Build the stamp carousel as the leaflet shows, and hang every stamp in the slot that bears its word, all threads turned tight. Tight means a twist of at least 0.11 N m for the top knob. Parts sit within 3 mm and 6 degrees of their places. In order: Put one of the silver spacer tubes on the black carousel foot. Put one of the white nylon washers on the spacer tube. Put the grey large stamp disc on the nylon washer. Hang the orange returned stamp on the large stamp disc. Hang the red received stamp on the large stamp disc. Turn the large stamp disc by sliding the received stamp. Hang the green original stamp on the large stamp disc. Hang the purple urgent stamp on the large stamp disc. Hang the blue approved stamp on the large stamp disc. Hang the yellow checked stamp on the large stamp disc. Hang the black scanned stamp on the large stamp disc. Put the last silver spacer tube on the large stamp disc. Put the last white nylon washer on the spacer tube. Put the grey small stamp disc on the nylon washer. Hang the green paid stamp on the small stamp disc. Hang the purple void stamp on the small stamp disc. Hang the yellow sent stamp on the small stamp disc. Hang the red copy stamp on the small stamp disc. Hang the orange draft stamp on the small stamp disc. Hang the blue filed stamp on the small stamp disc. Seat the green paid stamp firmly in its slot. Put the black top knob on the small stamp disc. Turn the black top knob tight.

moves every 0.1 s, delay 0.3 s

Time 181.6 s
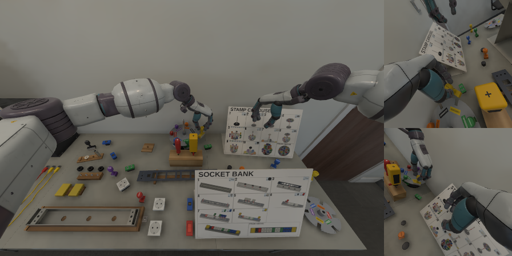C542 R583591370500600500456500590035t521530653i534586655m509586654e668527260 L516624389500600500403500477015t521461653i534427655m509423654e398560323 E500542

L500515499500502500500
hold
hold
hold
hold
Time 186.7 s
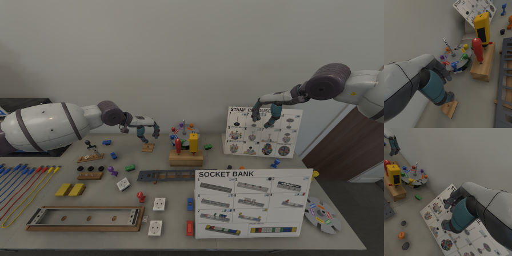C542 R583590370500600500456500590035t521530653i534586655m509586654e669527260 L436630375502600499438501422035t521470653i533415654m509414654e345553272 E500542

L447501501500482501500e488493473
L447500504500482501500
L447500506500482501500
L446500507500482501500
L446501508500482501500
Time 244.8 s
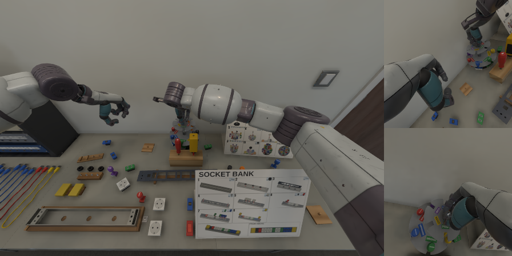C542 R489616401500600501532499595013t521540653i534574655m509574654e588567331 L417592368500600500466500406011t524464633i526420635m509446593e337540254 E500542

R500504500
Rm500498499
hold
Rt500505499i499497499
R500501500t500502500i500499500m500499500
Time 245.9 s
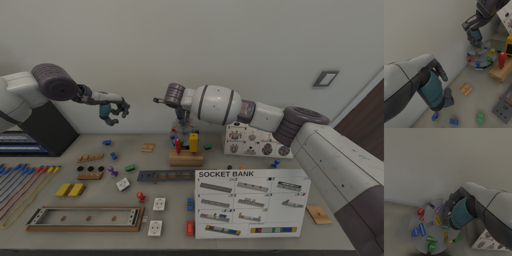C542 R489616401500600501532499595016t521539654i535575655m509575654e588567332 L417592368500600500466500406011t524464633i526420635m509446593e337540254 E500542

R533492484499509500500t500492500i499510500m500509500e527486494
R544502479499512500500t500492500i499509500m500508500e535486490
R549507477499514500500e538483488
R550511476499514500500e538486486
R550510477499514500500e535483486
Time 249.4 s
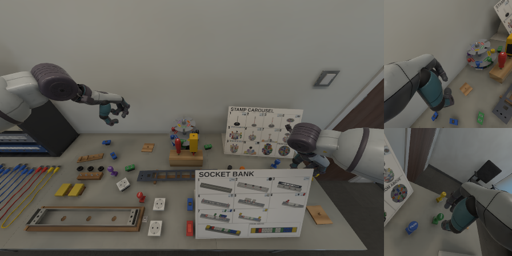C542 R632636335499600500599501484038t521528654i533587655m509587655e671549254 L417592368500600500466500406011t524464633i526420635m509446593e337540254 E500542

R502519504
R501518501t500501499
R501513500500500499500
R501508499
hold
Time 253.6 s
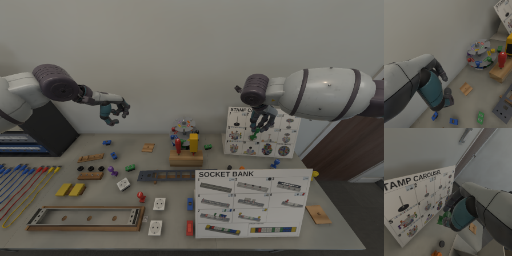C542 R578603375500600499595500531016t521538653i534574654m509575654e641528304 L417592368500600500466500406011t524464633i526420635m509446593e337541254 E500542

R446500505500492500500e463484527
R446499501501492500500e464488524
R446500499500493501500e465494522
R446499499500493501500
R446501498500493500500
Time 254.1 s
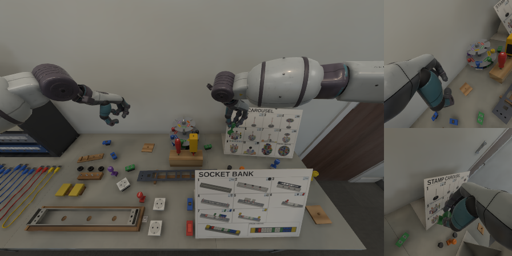C542 R549603381500600499590500544016t521538653i534574654m509575654e621522319 L417592368500600500466500406011t524464633i526420635m509446593e337540254 E500542

R445500498500492500500e458491519
R445500499500492501500e456482516
R445500499501493501500e455488515
R446501498500493501500
R450507498500492501500
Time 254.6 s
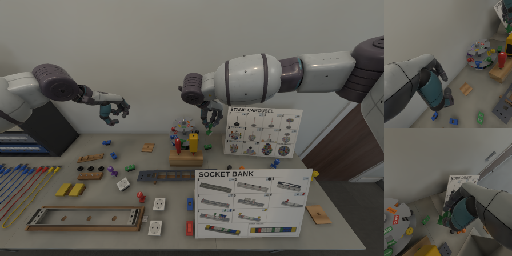C542 R519603380500600499582500557016t521538653i534574654m509575654e597518330 L417592368500600500466500406011t524464633i526420635m509446593e337541254 E500542

R456516499500491501500
R470523499500493500500
R487524500501495500500
R498519500501497501500
R502509499
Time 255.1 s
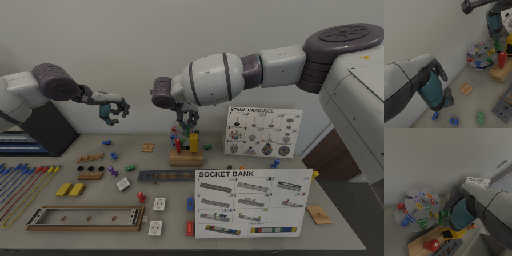C542 R492608379500600499573501568016t521538653i534574654m509575654e577521336 L417592368500600500466500406011t524464633i526420635m509446593e337541254 E500542

hold
hold
hold
hold
hold
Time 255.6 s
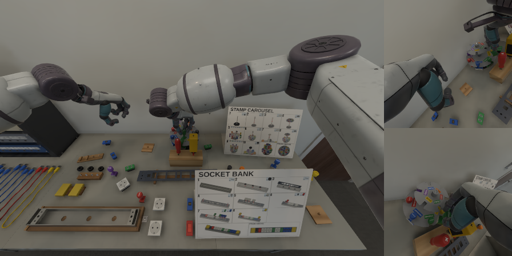C542 R490614379500600500571500570016t521538653i534574654m509575654e577524336 L417592368500600500466500406011t524464633i526420635m509446593e337541254 E500542

R498500508501499499500
R496500515502499498500
R496500517
R499500516501500499500
R504500515t502508498
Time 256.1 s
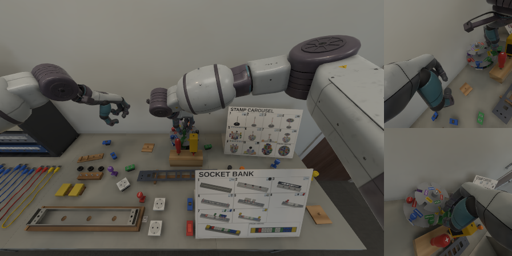C542 R490614381501600501570499571016t521538653i534574654m509575654e575524337 L417592368500600500466500406011t524464633i526420635m509446593e337541254 E500542

R508500513
R514500511
R518500509
R518500511
R515500513
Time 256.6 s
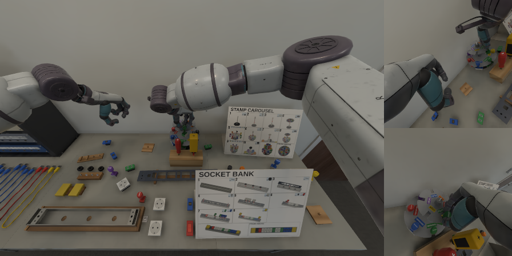C542 R491614389502600502570497571016t522538653i534574654m509575654e576524337 L417592368500600500466500406011t524464633i526420635m509446593e337541254 E500542

R509504510
R502507504
hold
R500501500
R500500500
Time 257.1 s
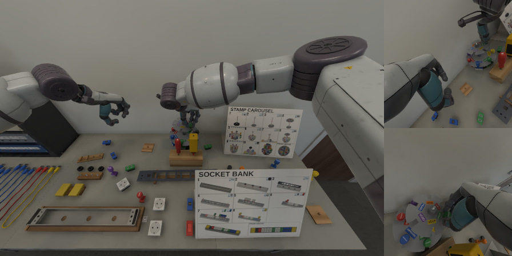C542 R499615395502600502570497571016t522538653i534574655m509575654e580525336 L417592368500600500466500406011t524464633i526420635m509446593e337541254 E500542

Rt500508498
hold
hold
Lt500501501i500498503m500500501
Lt501508509i499488513m499499514
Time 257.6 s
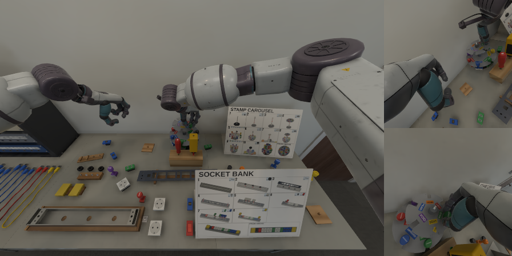C542 R499616395502600502570497571016t522538653i534574655m509575654e580525336 L417592368500600500466500406011t524464633i526420635m509446593e337541254 E500542

Lt501525519i500470520m498488538
Lt500538518i505459515m499454556
Lt498539509i505467505m501428545
Li507485500m502437523
Lt498512499i505494499m502467504
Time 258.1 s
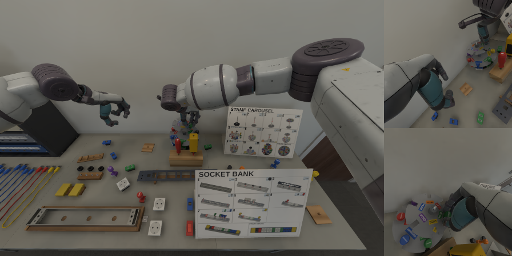C542 R499616395502600502570497571016t522538653i534574655m509575654e580525336 L417592368500600500466500406039t525479648i525398653m507442620e337541254 E500542

Lt498505499i503496499m501488499
hold
Rt500505499i500497499m500497499 L499502499500499500500t500494501i500504501m500502500
Rt500501500i500499500m500499500 L496507496500495500500t500490501i500508501m500507500
R500497500t500499500i500501500m500501500 L492514491500490500500t500488501i500511501m500511500
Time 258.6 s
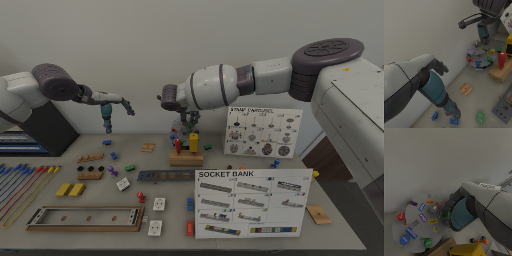C542 R499616395502600502570497571016t522538653i534574655m509575654e580525336 L417592368500600500466500406119t522513652i533371654m509371655e337541254 E500542

R501489501 L488521487500486500500t500489500i500511500m500511500
R504480500500499500500t500499500i500501500m500501500 L486525484500483500500t500489500i500510500m500511500
R512476497500495500500i500502500m500501500 L485526483500481500500t500489500i500510500m500511500
R522477494500491500500t500496500i500504500m500504500 L485527482500481500500t500489500i500511500m500511500
R533484491499486500500t500492500i500510500m500509500e544481483 L487527482500481500500t500488500i500510500m500511500
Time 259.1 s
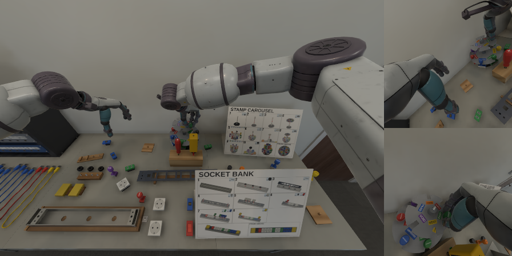C542 R499613395502600502570497571019t522536653i534575655m509577655e581523335 L413599364500600500483500402095t522499653i533384655m509383654e335542248 E500542

R541489488499483500500t500494500 L487528483500481501500t500490500i500510500m500511500
R544491487499482501500t500497500 L486528484500481501500t500490500i500510500m500511500
R544492487499482501500 L485528483500481500500t500491500i500511500m500511500
R544491487499482501500 L485527483499481500500t500492500i500511500m500511500
R543491487499482501500 L485527483499482501500t500491500i500507500m500511500
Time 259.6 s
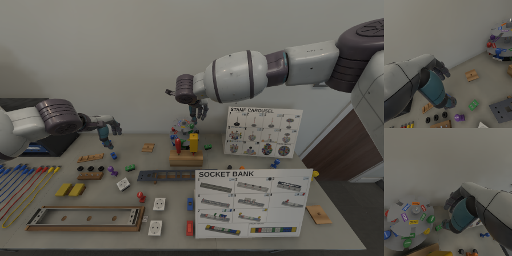C542 R515603391502600502551497586035t521530653i534585655m509585655e606514326 L405614354500600500519500402062t522482653i533400655m509400654e334545241 E500542

R543491487499482501500e553497459 L485528483500482501500t500493500i500506500m500505500
R543491488499482501500 L485528483500481500500t500497500i500504500m500504500
R543491488499482501500 L485527484499481500500t500501500i500502500m500501500
R543492487499482501500 L487525485499483501500t500498499i500503499m500503499
R543491488499482501500 L490519489499487501500t500498500i500501500m500501500
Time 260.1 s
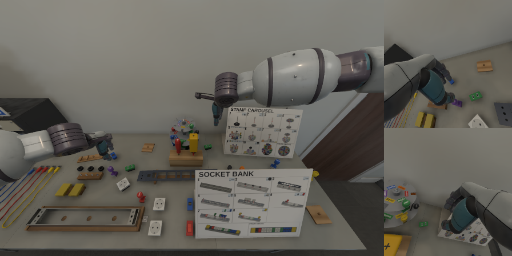C542 R539599384501600502519498598036t521530653i534586655m509586655e636513305 L397629345501600501552500415036t522470653i533413655m509414654e333548239 E500542

R543491488499482501500e538508451 L494512493499492501500t500497500i500502500m500501500
R543491488499482501500e533509452 L497506496500496501500t500498500
R543491488499482501500e529510453 L499502499t499500500i501500500
R542492488499482501500 Lm500499500
R538493490500484501500 Lt500501500i500499500
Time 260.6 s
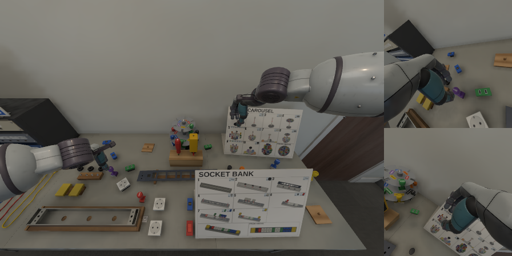C542 R562594377501600501484499599036t521530653i534586655m509586655e659518279 L391640338500600500571500430031t522468653i533416655m509416654e334550240 E500542

R529495493499488500500 L500501500499500500500
R519495496499492500500
R509498498
hold
R500500500
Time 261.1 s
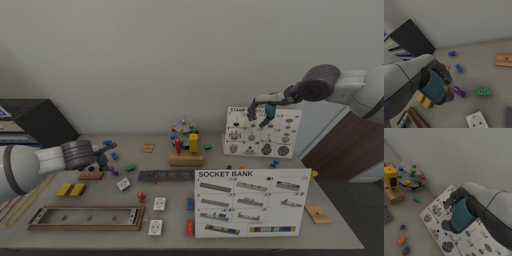C542 R581591372500600501457499590036t521530653i534586655m509586655e668525262 L391640339500600500572500430032t521468653i533416655m509415654e334550241 E500542

hold
hold
L502507502
L504514504
L504518503
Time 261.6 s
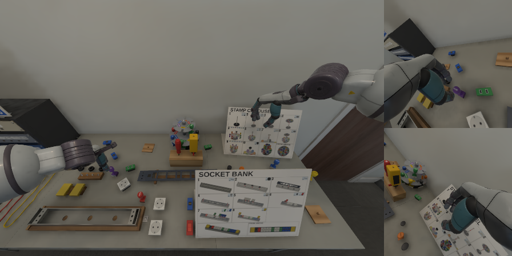C542 R583591372500600500455500589036t521530653i534586655m509586655e668525261 L391641339500600500572500430032t521468653i533416655m509415654e334550241 E500542

L503519502
L501517501e501503507
R500500500e499499500 L500514500
L500507500
hold
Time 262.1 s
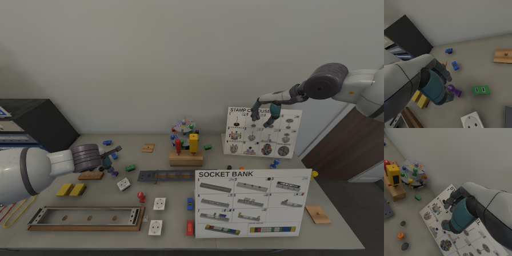C542 R583590372500600500455500590036t521530653i534586655m509586655e668525261 L393649340500600499572500430032t521468653i533416655m509415654e335553245 E500542

hold
hold
hold
hold
Lt500497500i500504500m500503500
Lt500495500i500506500m500505500
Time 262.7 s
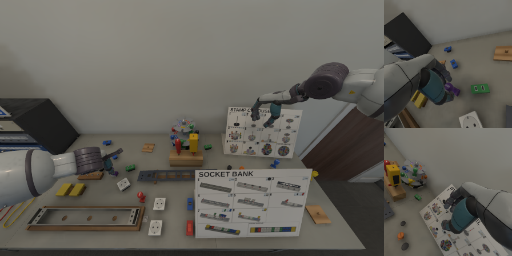C542 R583590372500600500455500590036t521530653i534586655m509586655e668525261 L393651340500600500572500430032t521468653i533416655m509415654e335553246 E500542

hold
Lt500496500i500506500m500505500
Lt500496500i500506500m500505500
Lt500499500i500506500m500505500
Lt500501500i500500499m500505500
Lm500505500
Lm500505500
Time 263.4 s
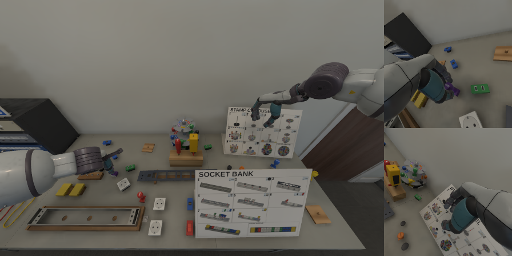C542 R583590372500600500455500590036t521530653i534586655m509586655e668525261 L393651340500600500572500430019t521463653i534424655m509423654e335553246 E500542

Lm500502500
Lt500494499i500502500m500500499
Lt500492499i500503500m500500499
L500494500t500494499i500502500
L500482500i499503499m500502499
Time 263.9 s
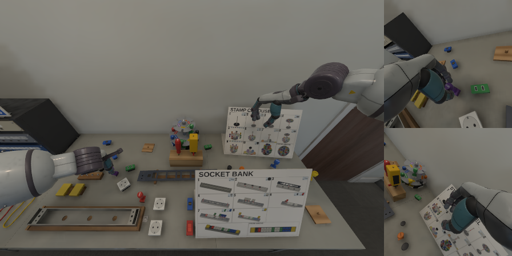C542 R583590372500600500455500590036t521530653i534586655m509586655e668525261 L393651340500600500572500430019t521465653i534423654m509428655e335553246 E500542

L507474504500503500500t501495499i499504499m500503499
L519472512500507500500
L531476521500512500500
L539482527500515500500
L542486529500516500500
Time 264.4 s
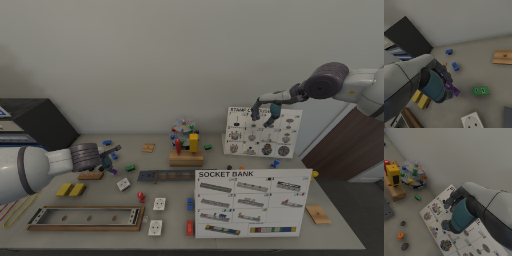C542 R583590372500600500455500590036t521530653i534586655m509586655e668525261 L395643341500600500569500428016t521463653i534424655m509428654e335552247 E500542

L543486529500516500500e512504534
L543485529500516500500t501494498e513501535
L543486528500516500500t501493498e514500534
L543485529501516499500i499504498e516499533
Re500497500 L543487529501516499500t501492498i499505498e517500532
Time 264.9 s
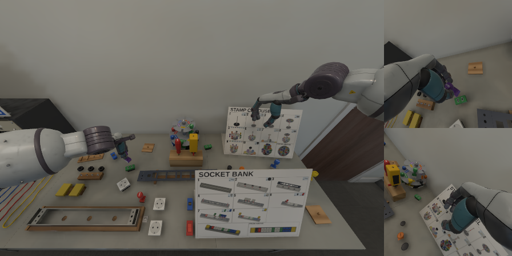C542 R583590371500600500455500590036t521530653i534586655m509586655e668525261 L416633356500600500547500411016t521463653i534424655m509428654e341553264 E500542

L543486529501517500500m500503498e519499532
L543486528500517500500e520498532
L542486529500516499500e521498531
L542487529501516499500e523498531
L542486529501516499500e523496530
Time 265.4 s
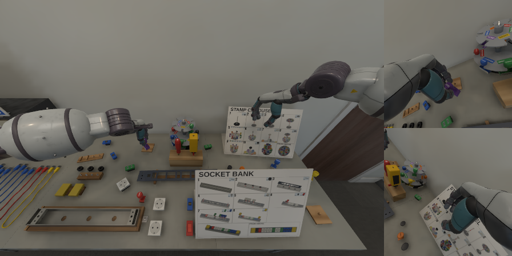C542 R583589371500600500455500590036t521530653i534586655m509586655e668524261 L440625373499600500517500401016t521462653i534424654m509428654e351552283 E500542

L541487527500515500500e524496529
L535488523501513500500e522496524
L526491518501510499500e516496517
L515496510500506499500
hold
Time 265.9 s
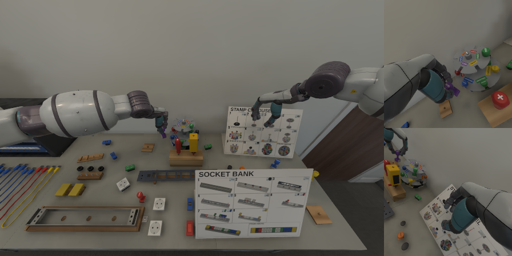C542 R583589371500600500455500590036t521530653i534586655m509586655e668523261 L463618388499600499487499401016t521462653i534424654m509428654e364550299 E500542

hold
L499501499501500499500
hold
hold
hold
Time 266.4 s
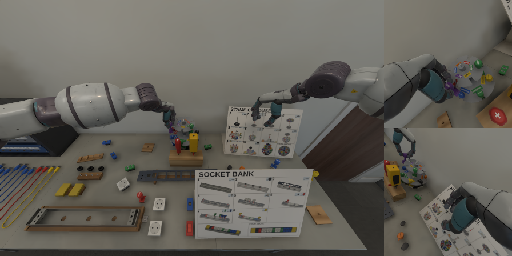C542 R583589371500600500455500590036t521530653i534586655m509586655e668524261 L468616392500600500480500402016t521462653i534424654m509428654e367550302 E500542

L501499500501497500500
L503498500501494500500
L505499500502492500500
L506499500502492500500
L509500502501495500500
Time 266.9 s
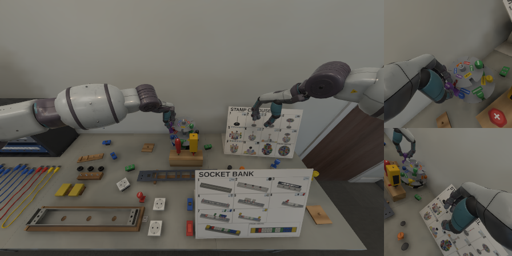C542 R583589371500600500455500590036t521530653i534586655m509586655e668524261 L469616392501600501484501401016t521462653i534424654m509428654e367550302 E500542

L511500504
L512501505
L512501505
L508505503m499502500
L503507501
